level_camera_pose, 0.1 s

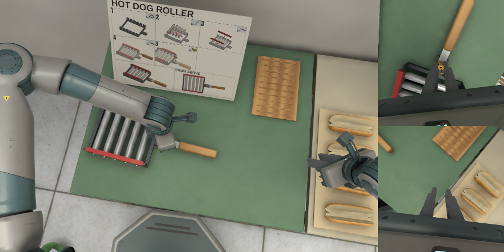R 353 912 181, -13 94 32, 92 0 39, 24. L -81 1023 268, 0 100 0, 28 0 -96, 15. Base. Camera 1911, -1 96 30, 100 1 0
R588728295487594532592500539024 L480756317500600500528500404015 B500500500

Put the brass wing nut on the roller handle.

L480757317500600500528500404007
